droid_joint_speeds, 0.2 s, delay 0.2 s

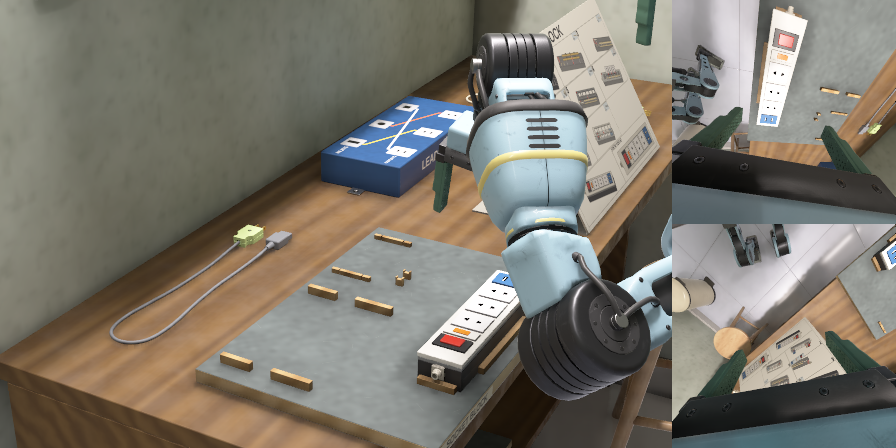R joints 163 -3 -74 65 -60 115 -100, 428 61 324, 0 0 -100, 0 100 0, 110. L joints -35 76 118 124 112 -115 -36, 303 485 186, 23 -7 -97, 86 48 17, 110. Torso joints 232. Base. Camera -617 1253 733, 77 -47 -42, -52 -85 0

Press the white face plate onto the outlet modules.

done
